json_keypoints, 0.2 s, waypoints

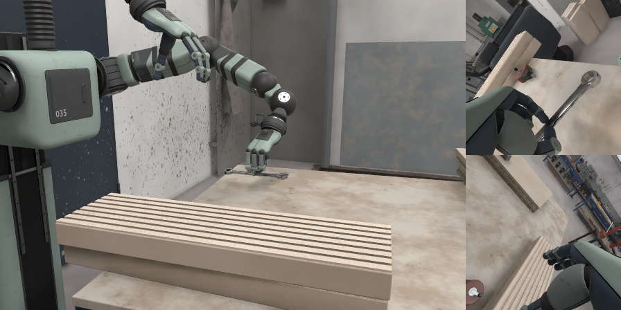R 520 -132 1116, 0 0 -100, 100 0 0, 81, tips 13 -10 103, 18 89 104, 3 90 105, -11 90 102. L 560 146 859, -3 -7 -100, 18 98 -7, 4, tips 15 -27 90, 15 -47 93, 5 -38 52, -9 -36 47. Camera 913 -799 1152, -39 89 -23, 92 40 -1
{"right": {"points": [520.5, -131.7, 1235.8, 470.0, -131.8, 1115.9, 570.6, -131.8, 1115.7], "thumb": [12.5, -10.3, 103.3], "index": [17.8, 89.0, 104.3], "middle": [3.3, 89.6, 105.3], "ring": [-10.6, 89.9, 102.2]}, "left": {"points": [563.3, 154.1, 979.0, 562.4, 157.5, 858.4, 558.2, 134.3, 860.1], "thumb": [15.0, -26.6, 90.3], "index": [15.2, -47.4, 92.8], "middle": [5.5, -38.2, 52.4], "ring": [-8.7, -36.1, 46.7]}}

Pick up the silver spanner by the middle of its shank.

{"right": {"points": [520.2, -131.9, 1235.9, 469.8, -132.0, 1115.9, 570.4, -132.0, 1115.8]}, "left": {"points": [570.2, 110.0, 974.9, 569.2, 110.6, 854.5, 564.6, 91.2, 856.1], "thumb": [15.0, -32.3, 88.1], "index": [16.5, -40.7, 89.0], "middle": [5.5, -37.8, 52.8], "ring": [-8.7, -35.7, 47.1]}}
